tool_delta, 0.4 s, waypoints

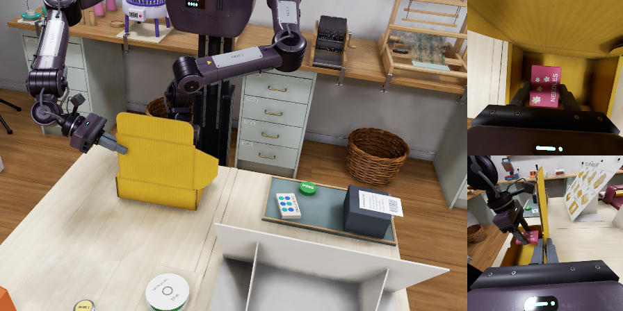R -246 626 894, 92 37 -11, -12 0 -99, 5. L -111 714 955, -3 97 -26, -99 0 13, 59. Base. Camera 804, 4 57 82, 100 -8 0

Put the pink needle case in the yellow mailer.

R500500500500500500495 L494488553500500503487
